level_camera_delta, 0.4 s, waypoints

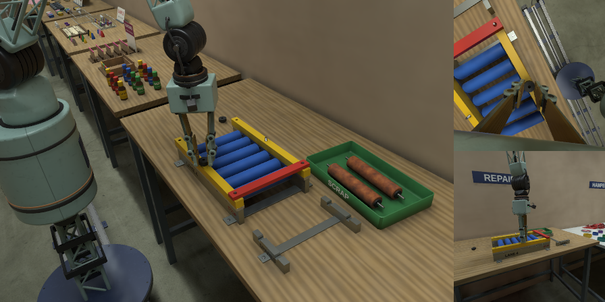R -128 604 929, 0 100 0, -99 0 11, 28. Base. Camera 715, -5 54 84, 100 10 0

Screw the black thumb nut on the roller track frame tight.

R500499500500575500472 B500500500
